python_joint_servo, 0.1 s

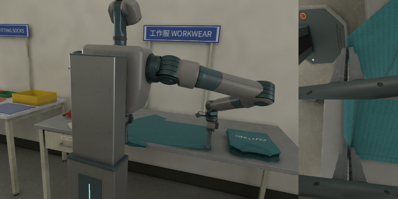R joints 62 70 -93 115 -112 68 -45, 449 -419 829, 0 0 -100, 100 8 0, 5. L joints 66 22 -115 138 50 -86 37, 284 78 829, 0 0 -100, 100 8 0, 5. Torso joints 795. Base. Camera -801 -488 1375, 91 35 -22, 37 -93 5
right.servo_j([1.085, 1.229, -1.624, 2.011, -1.956, 1.185, -0.793])
right.gripper.move(0.005)
left.servo_j([1.155, 0.390, -1.999, 2.410, 0.880, -1.503, 0.643])
left.gripper.move(0.005)
torso.move(0.795)
base.move(0.000, 0.000, 0.000)

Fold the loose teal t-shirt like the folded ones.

right.servo_j([1.088, 1.229, -1.622, 2.012, -1.953, 1.190, -0.794])
right.gripper.move(0.007)
left.servo_j([1.162, 0.391, -1.995, 2.414, 0.889, -1.504, 0.643])
left.gripper.move(0.007)
